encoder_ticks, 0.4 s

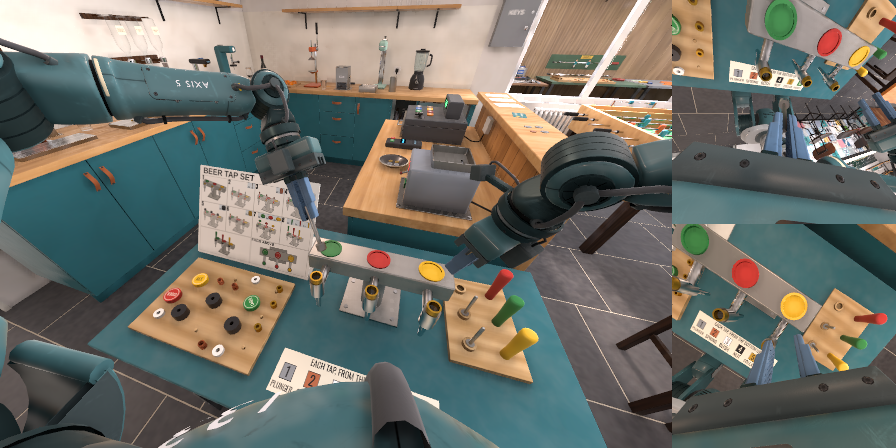R joints 130 47 -124 125 -79 60 -150, 407 -150 288, 23 17 -96, 64 -77 1, 29. L joints 120 37 -119 88 -31 84 -142, 427 129 341, -40 -40 -82, 9 -91 40, 7. Torso joints 454. Base. Head 11 40. Camera 113 16 591, 75 15 -64, 19 -98 0
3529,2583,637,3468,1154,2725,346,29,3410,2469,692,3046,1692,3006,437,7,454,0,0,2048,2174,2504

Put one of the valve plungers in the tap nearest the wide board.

3381,2650,649,3398,1123,2862,284,29,3474,2444,670,3138,1591,2954,479,0,454,0,0,2048,2173,2504
